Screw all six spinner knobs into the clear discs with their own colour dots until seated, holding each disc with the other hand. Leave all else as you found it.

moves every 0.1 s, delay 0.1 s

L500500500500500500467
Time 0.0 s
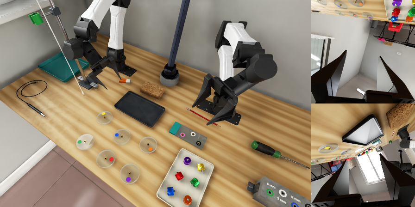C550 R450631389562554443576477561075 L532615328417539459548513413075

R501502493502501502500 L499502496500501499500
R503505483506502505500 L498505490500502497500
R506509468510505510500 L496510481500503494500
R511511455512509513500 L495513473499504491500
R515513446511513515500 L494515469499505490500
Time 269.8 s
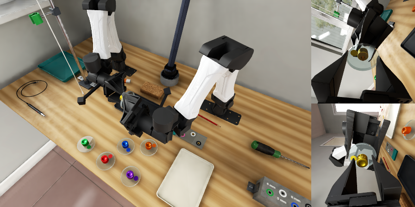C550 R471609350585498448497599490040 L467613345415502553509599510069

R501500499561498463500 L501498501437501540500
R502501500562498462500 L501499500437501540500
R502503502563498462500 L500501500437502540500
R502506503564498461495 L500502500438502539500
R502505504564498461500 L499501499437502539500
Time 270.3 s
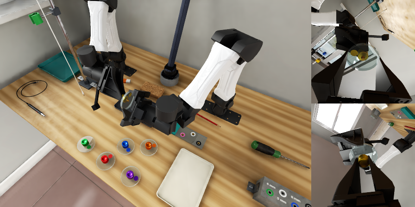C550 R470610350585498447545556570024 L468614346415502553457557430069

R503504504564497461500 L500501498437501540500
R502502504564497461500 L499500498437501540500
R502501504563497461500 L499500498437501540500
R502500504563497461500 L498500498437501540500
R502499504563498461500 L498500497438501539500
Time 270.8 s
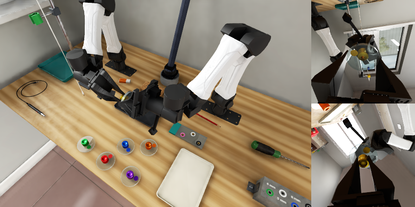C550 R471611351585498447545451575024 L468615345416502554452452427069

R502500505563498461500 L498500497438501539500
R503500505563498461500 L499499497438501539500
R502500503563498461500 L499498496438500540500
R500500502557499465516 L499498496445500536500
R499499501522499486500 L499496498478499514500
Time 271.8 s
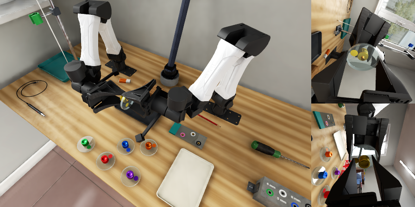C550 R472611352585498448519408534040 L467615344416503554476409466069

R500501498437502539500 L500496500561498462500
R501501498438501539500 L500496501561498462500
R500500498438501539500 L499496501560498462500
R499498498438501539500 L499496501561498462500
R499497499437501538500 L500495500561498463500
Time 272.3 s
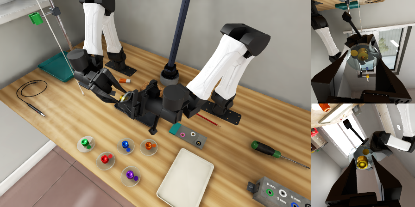C550 R471612351585498448552495585040 L467615345415502553447497415069

R499497499437501538500 L500494500561498463500
R500499499438502538500 L499494499561499463500
R500500499438502539500 L499493499560499463500
R500499500438502539500 L499496499560499463500
R500497501438501539500 L500497500561498462500
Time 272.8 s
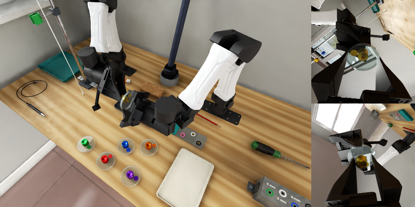C550 R471611350585498448527587542040 L468614345415502553477588459069

R500497502438501538500 L499498499561498462500
R501498503441501536500 L499499499558498463500
R502499503459500526500 L499500499541499474500
R502500503479500514500 L499500498522499487500
hold
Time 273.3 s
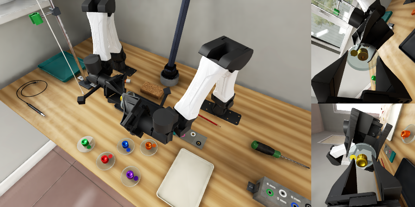C550 R471610350585498448482593467040 L467614346415503553524592533069

hold
R499499497520500487480 L500496499479501513500
R498496495540499473500 L500494499458501527500
R497495495555499464500 L499493500442502537500
R499497497560498462500 L499494501437502540500
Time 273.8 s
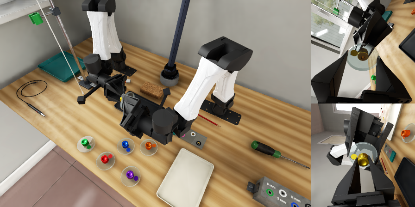C550 R470610350585498448496599489024 L467614345415503552510599512069

R500499498561498462500 L500497500437502540500
R500501500561498461495 L501500500437502540500
R500504501563499461500 L500501501437502540500
R500506501563498461500 L500502501437502539500
R501504501564498461500 L500500499437502540500
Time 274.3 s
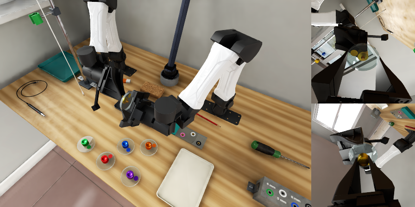C550 R470610349585497447545556569024 L467615345415503553458557430069

R501503501564498461500 L499499498437502540500
R501503502564498461500 L499498499437502540500
R501502503563498461500 L498498499437501540500
R502501503563498461500 L498499498437501540500
R502500503563498461500 L498499497437501540500
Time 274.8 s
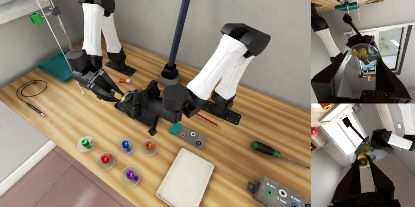C550 R470611350585498447545452575024 L467616345415503553452453426069

R502500503563498461500 L498499496437501540500
R502500504563498461500 L498497496438501540500
R502500503564498460500 L498497495437500540500
R502500502557499464516 L498497495444500536500
R500498501522499486500 L498496497478499515500
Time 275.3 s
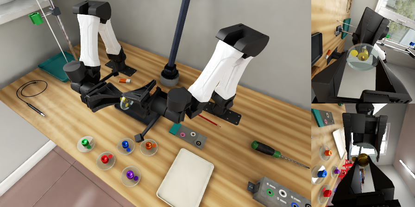C550 R471611351585498447496400498024 L467615344416503554499400504069

R499497500482500511500 L498494498517497490500
R500500499454501529500 L499494497545496473500
R501500499442501537500 L500494498556497466500
R499501498438501540500 L500494500560498464500
R499501499437501540500 L500495502561499463500
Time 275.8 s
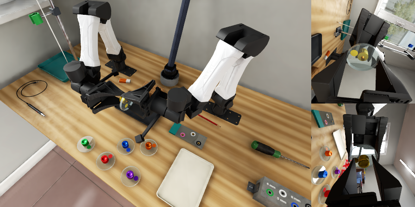C550 R471611351585498447519408533040 L467615344415503553476409467069

R499501498437501540500 L501496500561498462500
R499501498437501539500 L501496500561498462500
R499500498438502539500 L500495499561498462500
R499499499438502539500 L499496500561499462500
R500497499438502539500 L499495500561499463500
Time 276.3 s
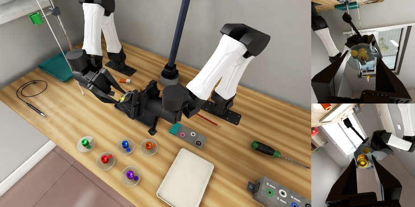C550 R471611350585498447553495585040 L467615344415503553447496415069

R500497499438501539500 L499493501560499463500
R500498499438501539500 L499493500561499463500
R500499499439501539500 L499493500560498463500
R500498500438502539500 L500496499561498462500
R501496501438501539500 L500497500561499462500
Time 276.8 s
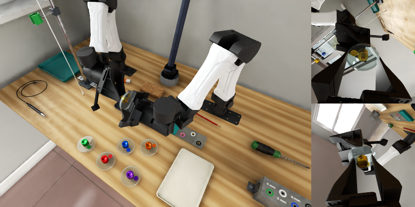C550 R470611350585498447528586542040 L467614345415502553476588458069

R500497502438501539500 L499498499561499462500
R500498502445501535480 L498498499555498466500
R502497501478500513500 L499496498520499488500
R502496499517499488500 L500493497481500513500
R499499498546499471500 L501495500452501531500
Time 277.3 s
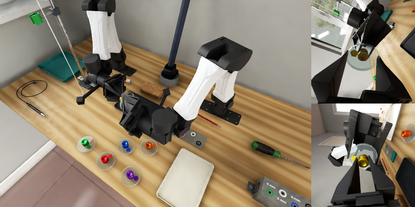C550 R470609350585498447488596476024 L467613345415502553516596522069

R499500498557498464500 L501496501440501539500
R500500499561498462495 L501498502437502541500
R500501500562498461500 L501501500436502540500
R500502502562498461500 L501501501437502539500
R501503503563498461500 L501501501437502539500
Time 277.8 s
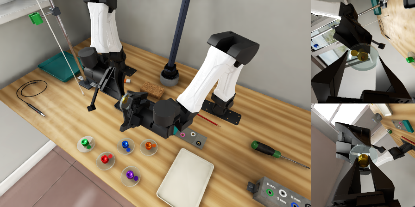C550 R470610349585498447537573557024 L467614345415502553465573441069

R501503502563498461500 L500501499438502539500
R501502502563498461500 L500500498438502540500
R501501503563498461500 L500500498438501539500
R502500504563498460500 L500499498437501540500
R502499503563498460500 L500500498437501539500
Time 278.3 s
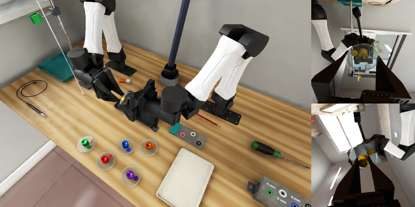C550 R470611350585498447552483584024 L467615345415502553448483417069

R501499503562498461500 L499500497438501539500
R501499503562498461500 L499500497438501539500
R501499504563498461500 L499498497438501539500
R501499502563499461500 L499497496437501539500
R501499501557499465516 L499496497444501536500
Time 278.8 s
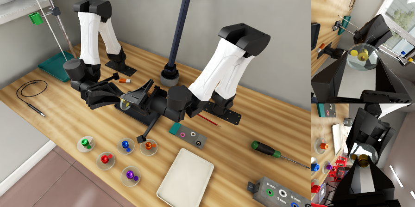C550 R471611351585498447508402516024 L467615344415503553488402486069

R500499500522500486500 L499495499478500514500
R498499499482500511500 L499494499517499490500
R499501498454501529500 L500493498545498473500
R500500498442501537500 L500493497556497466500
R499500498438502539500 L500493499560498464500
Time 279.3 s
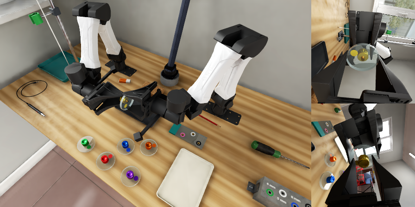C550 R472611351585498447508402516040 L467615344415503553487402484069

R499502499437501539500 L501495500561498463500
R500502499438501539500 L501497501561498462500
R500502499438501539500 L501496502561498462500
R500500498438502539500 L500495501561499462500
R499498498437502539500 L499495501561499462500
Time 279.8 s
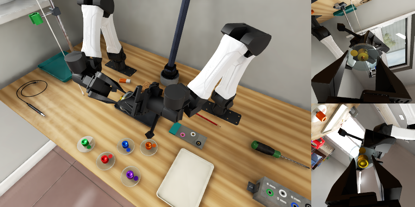C550 R471612350585498447550472582040 L467615344415503553448474418069

R499497498437502539500 L499495500561499462500
R499496499437502540500 L499494500561498463500
R499497499438502540500 L499494499561498463500
R499499499438501539500 L500494499561499463500
R500499499438501539500 L500496499561499462500
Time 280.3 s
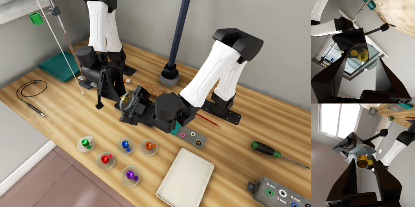C550 R471611349585498447537574557040 L467614345415502553466575443069

R500497500438501539500 L500498500561499462500
R501497502438501539500 L498498500561498462500
R501498503442501537500 L498498499558498464500
R502500504459501526500 L499499497541499474500
R503500503 L500499498
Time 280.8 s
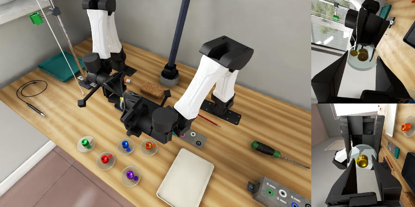C550 R470610350585498447484595472040 L467614345415502553520594528069

L500499500507500496500
hold
hold
R500498497518499488477 L501497500480501513500
R500494495537498475500 L501494500460501525500
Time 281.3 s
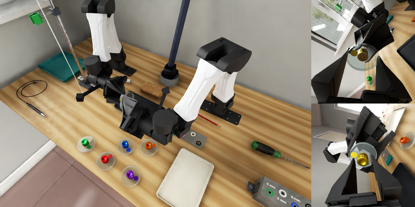C550 R471610350585498447478590462040 L467613345415502553526589538069

R499493495552498467500 L500493500445501534500
R499495497556498465500 L500493501441502537500
R500498498557498464500 L501498501440502538500
R501500499558498463492 L502502501441502537500
R501502500559499464500 L501503502441502537500
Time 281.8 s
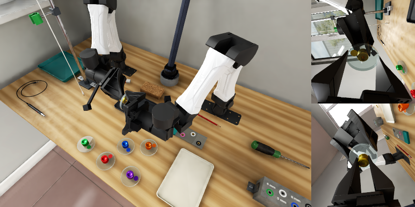C550 R470609348585498448526589538024 L467614345415503552479589461069

R500503501559499464500 L501502502441502537500
R500502502559499464500 L500500501440502537500
R501501502559499463500 L499499500441501537500
R501500501559499463500 L499499498441501537500
R501500501558499464500 L498499498441501537500
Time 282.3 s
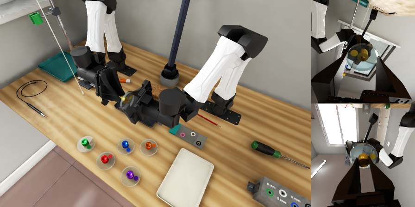C550 R471611349585498448552504585024 L468615345415503552448506415069

R501499501558499464500 L498499497441501537500
R501498501558499464500 L498498497440501538500
R501499501559499463500 L498500497441501537500
R501499502559499463500 L497500497441501537500
R501500502560499463500 L497499497441501537500
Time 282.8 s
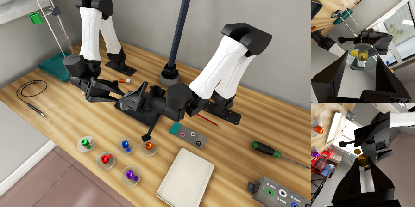C550 R471611351585498448527416547024 L467615344415502553469417454069

R501500502557499465500 L498498497444500535500
R501501502540499475500 L499499498461500525500
R499503501522500487500
R500503501
hold
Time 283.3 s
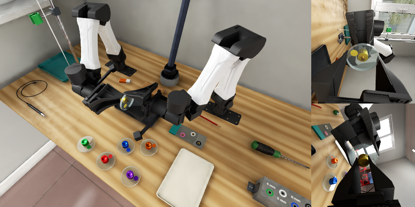C550 R471610351585498447492401491024 L467615344415502553504401511069

hold
R500502501513499492500 L500498499487499509500
R499501502521498487500 L499496499477499515500
R499500501520498488500 L499495501478500514500
R500500501513498492500
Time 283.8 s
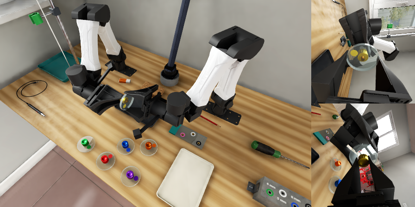C550 R471611351585498448484404478024 L466615343415503553513404525069

hold
L499496499495499504500
L499496499
hold
R500501500505500498522
R500501500502500499500 L500497499498500502500
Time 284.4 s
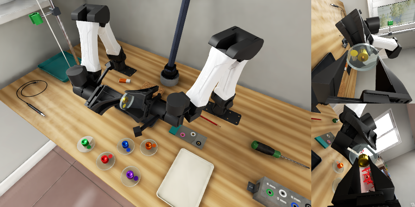C550 R471610351586497448482405475028 L466615344415503553515406529069

R499500499499501500500 L501499500500500500500
R499499499497505502500
R498499499497510503500
R498498499495517506500
R498497498493524509500
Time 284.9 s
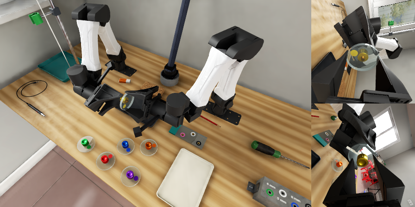C550 R471610351582498442482404478046 L466615344415503553514405528069

R498497498491529512500
R499499498491531513500
R499500499491530512500
R499500499491528510500
R498499499492524508500
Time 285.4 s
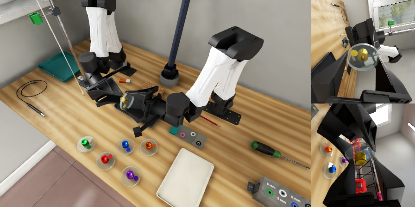C550 R471609350551499414494400497046 L466615344415503553514405528069

R499498500493519506500
R499497501495513503500
R500497501496508502500
hold
R501498501498501501471
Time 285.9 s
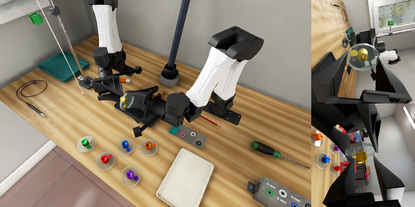C550 R470609349529495405500400505046 L466615344415503553514405528069

hold
hold
L500498501500500500500
hold
R501497502499500500492
hold
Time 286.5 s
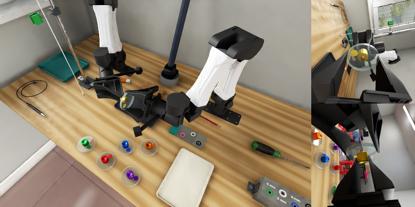C550 R470609349529496404501400505024 L467615344416503553515405529069

hold
R500498501 L501499500500500500510
R499500501500500501500 L503499499
R494502505501501504500 L510498496
R485504509502502509500 L519498490503499498500
R476511511506504521500 L527499485512493491500
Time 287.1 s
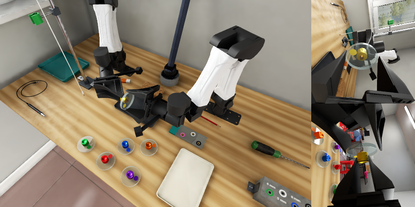C550 R468610351529498404505400503024 L469615343416503553514405528075

R470519510510506533500 L531500485522486484500
R471523510513504541500 L530503490530482478500
R473522509513501544500 L527506492535479476500
R474519509514498544500 L524508493536478475500
R475518510515495544500 L524511492537476475500
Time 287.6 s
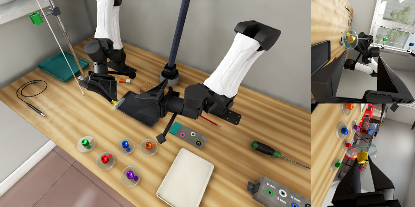C550 R457622355517532407558420483024 L481615338406511533484402487075

R474517510516491544500 L525512494537475476500
R474517509517488542500 L525510495537473478500
R476518507518485540500 L524507495536472480500
R478522504519483537500 L524505494535470482500
R481528500518483532500 L525505494534469483500
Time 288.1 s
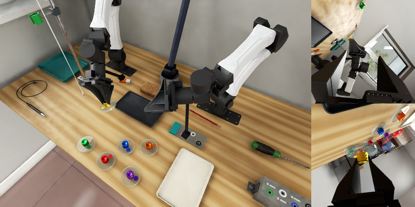C550 R447631359504560420593470481024 L490619335405529509472429435075

R484533495515485526500 L526505494532467484500
R489534490509490516500 L527505495531466485500
R494533487 L527506495530464487500
R498526486501498503500 L528505495528462488500
R500521489 L528505495526461490500
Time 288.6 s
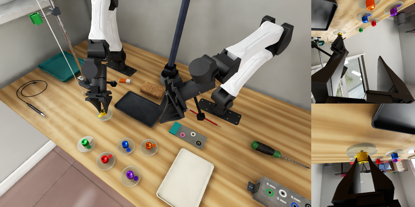C550 R441647357497573432600500495024 L503623333419555480509477403075

R499516495 L525504496522463492500
R500512498 L522504496518467493500
R501507499 L517503497513474495500
R500506500500500500518 L512501498508481497500
R500506502 L507500500504489499500
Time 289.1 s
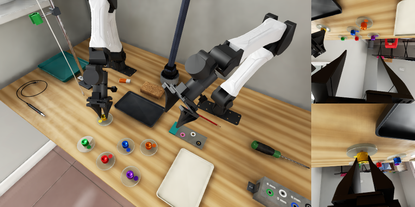C550 R441651355496572431600500495032 L512625331438569462550498414075

L503500500502495499500
hold
R500504503 L499498500
R500496508
R501486514
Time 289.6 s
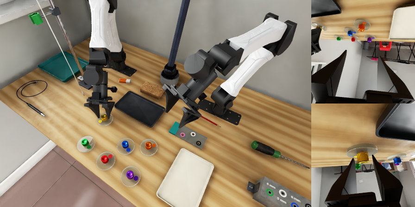C550 R441651355496573431600500495042 L513625331440570461554499416075

R501470523500500500500
R501459529498500500500
R498456534497501500500
R496460538496502500533
R494466540495503500500
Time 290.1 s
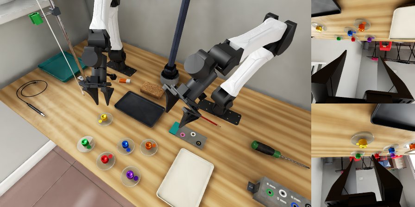C550 R440634367495570429600500494052 L513625331440570461554499416075

R494469539495503500500
R494472534495503500500
R495477528496502500500
R496486522497502500500
R497492515
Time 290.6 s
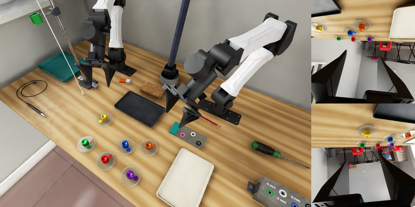C550 R438622380492564424599500490075 L513625331440570461554499416075

R498496508
hold
hold
hold
hold
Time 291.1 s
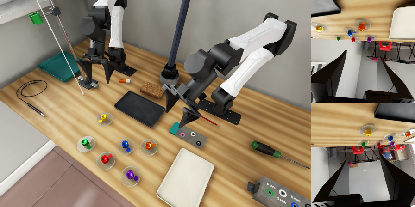C550 R437621381492564424599500489075 L513625331440570461554499416075

hold
hold
hold
hold
hold
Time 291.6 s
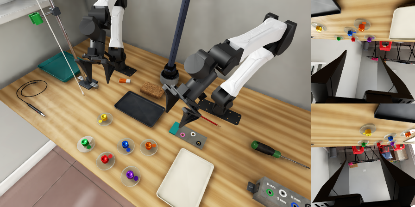C550 R437621381492564424599500489075 L513625331440570461554499416075

done
